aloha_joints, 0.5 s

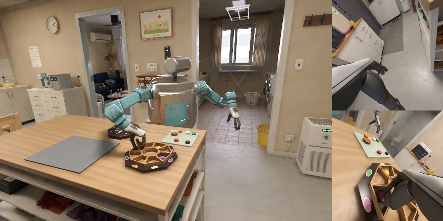R joints 88 54 -60 62 108 -86 -66, 594 -368 890, 0 0 -100, 29 96 0, 3, tips 15 34 124, 16 61 125, 6 44 69. L joints -18 47 40 144 57 -93 20, 332 387 815, -19 0 -98, -98 0 19, 96, tips 15 12 123, 21 -106 124, 4 -106 125. Torso joints 187. Base. Camera 1461 -458 1337, -92 26 -28, 28 96 -4
[-0.323, 0.827, 0.693, 2.512, 1.002, -1.614, 0.349, 1.00, 0.015, 0.012, 0.123, 0.021, -0.106, 0.124, 0.004, -0.106, 0.125, 1.539, 0.934, -1.051, 1.090, 1.877, -1.497, -1.151, 0.04, 0.015, 0.034, 0.124, 0.016, 0.061, 0.125, 0.006, 0.044, 0.069, 0.187, 0.000, 0.000, 0.000]

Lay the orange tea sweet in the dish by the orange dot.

[-0.323, 0.827, 0.693, 2.513, 1.002, -1.615, 0.349, 1.00, 0.015, 0.012, 0.123, 0.021, -0.106, 0.124, 0.004, -0.106, 0.125, 1.574, 0.963, -1.029, 1.218, 1.881, -1.524, -1.032, 0.08, 0.015, 0.031, 0.124, 0.015, 0.062, 0.125, 0.006, 0.043, 0.074, 0.187, 0.000, 0.000, 0.000]
